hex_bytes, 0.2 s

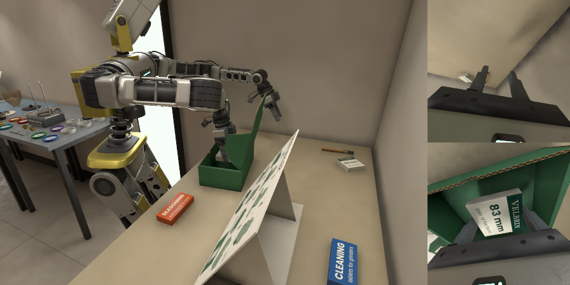R 44 471 875, 21 97 -8, 35 0 94, 91. L 290 413 1110, 44 88 -16, 34 0 94, 45. Base. Camera 548, -2 43 90, 100 4 0

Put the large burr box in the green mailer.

8687FB9C580080080035180080080080080080096A800800800
